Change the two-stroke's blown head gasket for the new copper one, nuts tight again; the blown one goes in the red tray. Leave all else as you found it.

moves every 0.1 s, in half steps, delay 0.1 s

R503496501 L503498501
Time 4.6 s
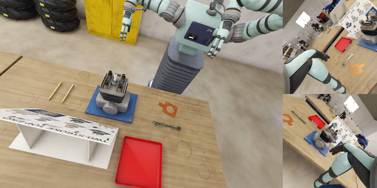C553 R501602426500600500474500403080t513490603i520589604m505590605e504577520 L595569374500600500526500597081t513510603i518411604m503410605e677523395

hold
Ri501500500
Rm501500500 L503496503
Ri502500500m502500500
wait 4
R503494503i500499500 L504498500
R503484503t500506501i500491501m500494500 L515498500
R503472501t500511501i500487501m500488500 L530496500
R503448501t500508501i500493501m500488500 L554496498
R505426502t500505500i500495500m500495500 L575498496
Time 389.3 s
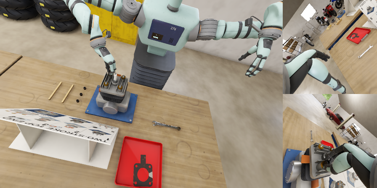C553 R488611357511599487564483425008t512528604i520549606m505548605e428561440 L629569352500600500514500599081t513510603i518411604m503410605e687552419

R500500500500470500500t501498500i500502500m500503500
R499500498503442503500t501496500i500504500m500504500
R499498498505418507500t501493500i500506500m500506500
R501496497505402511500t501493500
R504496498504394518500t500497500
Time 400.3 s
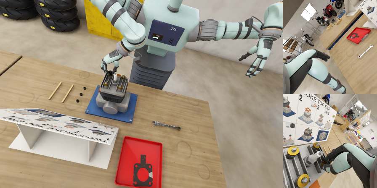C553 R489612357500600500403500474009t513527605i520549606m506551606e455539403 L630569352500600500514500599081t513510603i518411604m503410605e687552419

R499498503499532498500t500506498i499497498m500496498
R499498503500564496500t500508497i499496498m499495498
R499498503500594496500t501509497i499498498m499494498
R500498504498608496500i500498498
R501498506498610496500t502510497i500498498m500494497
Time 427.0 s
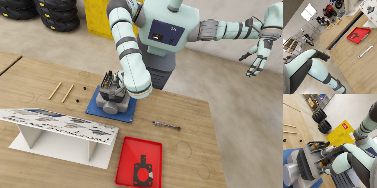C553 R503612338494599516459483590022t513522605i520557606m505556605e493554378 L630569352500600500514500599081t513510603i518411604m503410605e687552419

R494498507499390503500
R494498507495392493500e441462526
R496496506494392485500
R495496504496392480500
R497496503500392480500
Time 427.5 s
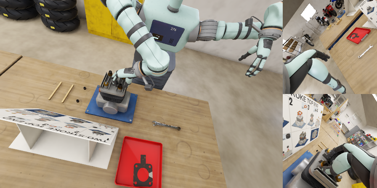C553 R502611339489599502401489508022t513522605i520557606m505556605e485542384 L629569352500600500514500599081t513510603i518411604m503410605e687553419

R497496503502394486500
R496496502504394489500
R496498502505392491500
R496498502504394494500
R496498502505394496500
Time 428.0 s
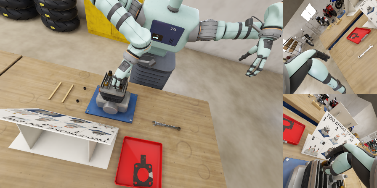C553 R502611339500600501453501412022t513522605i520557606m505556605e456541400 L630569352500600500514500599081t513510603i518411604m503410605e687553419

R496500502505398498500
R494498501501434497500
hold
R498500501
R501500502502500499500
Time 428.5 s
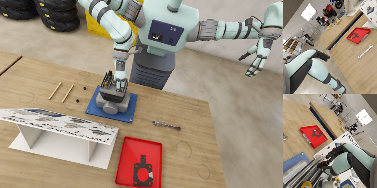C553 R502611339500600502501502400022t513522605i520557606m505556605e447545408 L629569352500600500514500599081t513510603i518411604m503410605e687553419

hold
hold
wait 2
Rt500507500i500494500m500496501
hold
Rt500507499i500493499m500495500
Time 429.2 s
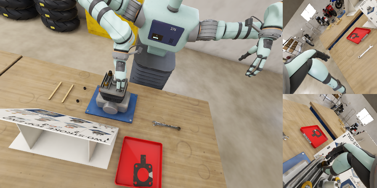C553 R502611339500600503501503400020t513523605i520556606m505556605e447546408 L629569352500600500514500599081t513510603i518411604m503410605e687553419

R499496503498502501500t500506500i500493500m500494500
Rt500501500i500494500m500494500
R499498503500504500500i500500499m500495500
R499498503500514500500t500503499i500499499m500498499
R499498503498532501500t501509498i499495499
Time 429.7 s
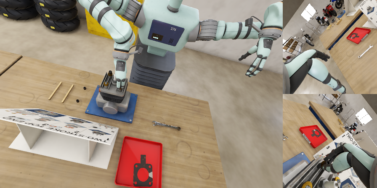C553 R502611339500600503499503400008t512527605i520548606m505548606e447545408 L630569352500600500514500599081t513510603i518411604m503410605e687552419

R499498503498564501500t501513496i499492498m500497498
R499498503496594502500
R501498502496606502500t502513496
R500498500497608503500t504513496i498493497m500496498
R500496500498610505500t505514496
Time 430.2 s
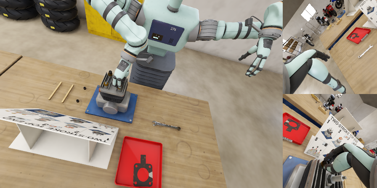C553 R502611339501600501437501423005t510529605i521547606m505547605e459541398 L630569352500600500514500599081t513510603i518411604m503410605e687552419

R500496500497610508500t506514496
R500498500498610510500
R500498500500610511500
R499498498502608510500
R497498499501608508500
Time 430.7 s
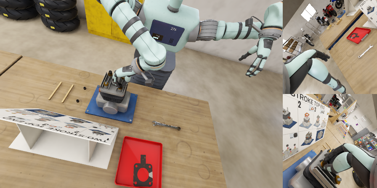C553 R502611339494600502402494517005t510529605i521547605m505547605e481542385 L630569352500600500514500599081t513510603i518411604m503410605e687552419

R497498499502608504500t507514496i497492498
R496498500500608500500
R495498502495608498500
R495498502490610498500
R495500504488610499500t506512496i498489496
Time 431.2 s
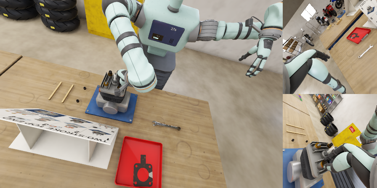C553 R502611339497600508465492593005t511530605i520549607m505548605e487552379 L630569352500600500514500599081t513510603i518411604m503410605e687552419

R495500504491610500500
R495498504493610499500
R495500504494610501500
R495498504496610500500
R497498503497610499500
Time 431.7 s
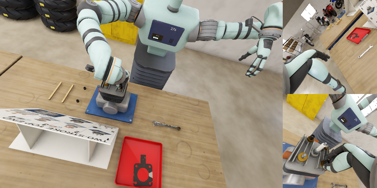C553 R502612339499600500564501577005t512530605i521548606m505547605e462566385 L630569352500600500514500599081t513510603i518411604m503410605e687553419

R497498503497612499500
R497498503497612499500
R497498503498610501500
R497498503499610503500
R499498503501610502500
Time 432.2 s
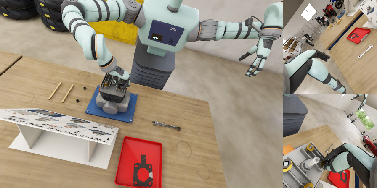C553 R502612339496600501598504482005t512529605i521548606m505547604e443573402 L629569352500600500514500599081t513510603i518411604m503410605e687553419

R499498503500602500500
R499496503499562498500t506514495m500498499
hold
hold
R502496504498500501500t505512496i498491496
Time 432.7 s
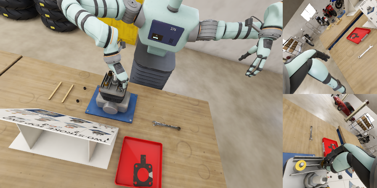C553 R502612339497600505564506423005t513529605i521548606m505547605e438570408 L629569352500600500514500599081t513510603i518411604m503410605e687553419

Rt504511497i498492497m500499500
Ri497491497
Rt503509498i498493498
Rt501503499i500497499m500499499
R501498502500498500500t500499500i501500500m500500499
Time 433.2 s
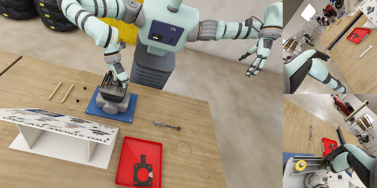C553 R502611339496600504564505423006t512529605i521548606m506547605e438570408 L629569352500600500514500599081t513510603i518411604m503410605e687553419

Ri500501500m500501500
R500496504500496500500t501499500i500502500m500502500
R499496503500484500500t501498499i500503499m500503500
R501498502499468498500t501495499i500508499m500507500
R499498503499438498500t500494499i499508499m500509500
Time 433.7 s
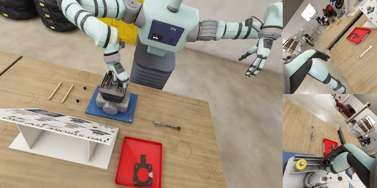C553 R502611339496600504568505427010t513527605i521550606m506549605e438570408 L629569352500600500514500599081t513510603i518411604m503410605e687553419

R497498503499408498500t500496500i499505500m500506501
R499498503498394495500
R501498502499390494500
R501498502500390496500
R501496502501390497500
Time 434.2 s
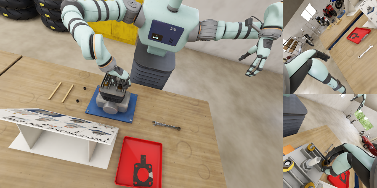C553 R502612339499600500600501503023t513521605i521557606m506557605e445573399 L629569352500600500514500599081t513510603i518411604m503410605e687553419

R501496502502390499500t500501500
R501496502502392499500
R501496502505392498500
R499496503508392499500
R501496502513392501500
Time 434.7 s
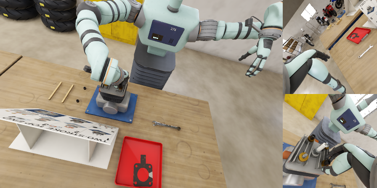C553 R502612339503600503547496588022t513522605i520557606m506557605e467564383 L630569352500600500514500599081t513510603i518411604m503410605e687553419

R500496500517390504500
R502494499516390506500
R501494502515390509500
R496496506508390508500
R494496507499390503500
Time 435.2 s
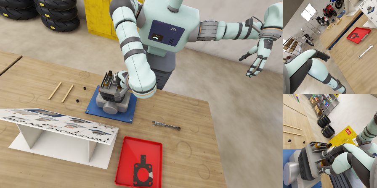C553 R503612338492598516448482583022t513522605i520557606m506557605e497551378 L630569352500600500514500599081t513510603i518411604m503410605e687553419

R496496506493392494500e444458527
R496496506491392484500
R495496504496392480500
R497496503501394482500
R497496503502394486500
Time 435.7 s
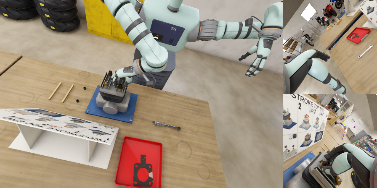C553 R502612339493600500401493485022t513522605i520557606m506557605e475539389 L630569353500600500514500599081t513510603i518411604m503410605e687552419

R496498502504392489500
R496498502506392493500
R496498502505394496500
R496498502505394496500
R496498502505400496500
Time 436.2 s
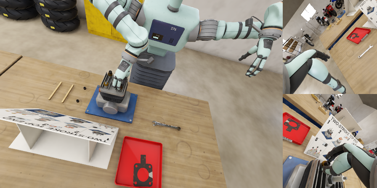C553 R502612339499600501454501411022t513522605i520557606m506557605e456540401 L630569352500600500514500599081t513510603i518411604m503410605e687552419

R495498502501438497500
R496498500
hold
hold
R499498503500504500500t500503500i500496500m500497500
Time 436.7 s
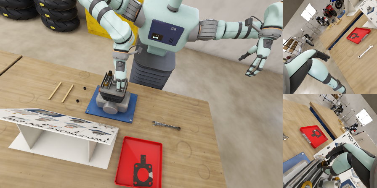C553 R502611339500600502501502400022t513522605i520557606m506557605e447544408 L629569352500600500514500599081t513510603i518411604m503410605e687552419

R499498503500506500500t500505500i500494500m500495500
R499498503500506500500t500505500i500494500m500494500
Rt500505500i499494500m500494500
Rt500505500i499494500m500494500
R499496503500504500500t500500499i500494500m500494500
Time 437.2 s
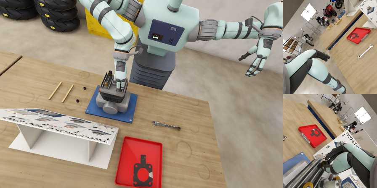C553 R502612339500600502497502400011t513527605i520551606m506551606e448544407 L629569352500600500514500599081t513510603i518411604m503410605e687552419

R499496503500516500500t500502499i500497499m500498499
R499498503498532501500t500507498m499497498
R500498504498562501500t501512497i499496498m499495497
R500498504498592501500t502514496i498495498m499495497
R501498502497606503500i498494498m500496498
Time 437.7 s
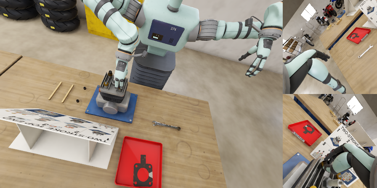C553 R502612339501600502470502405007t512528604i521548606m505548605e452542404 L629569352500600500514500599081t513510603i518411604m503410605e687552419

R500496500498610505500i498493497
R500496500498610505500
R500498500497608508500
R500498500498608510500
R500496500499608512500
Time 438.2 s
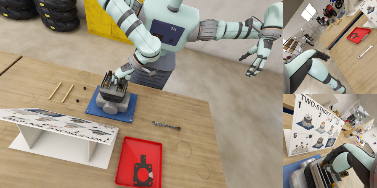C553 R502612339497600500401497487006t511529604i520548605m505547605e478540387 L630569352500600500514500599081t513510603i518411604m503410605e687552419

R498498501502610510500
R498498501503608507500
R498498501502608504500t505511496
R496498502498608501500
R496498502493608499500
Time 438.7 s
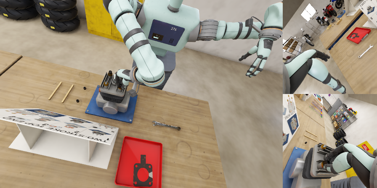C553 R502612339493599508432490573006t511530604i520548605m505548605e490547380 L630569352500600500514500599081t513510603i518411604m503410605e687552419

R496498502490608498500
R495498504490608498500e417556506
R495498504491610500500
R495498504492610501500
R496498506494608501500
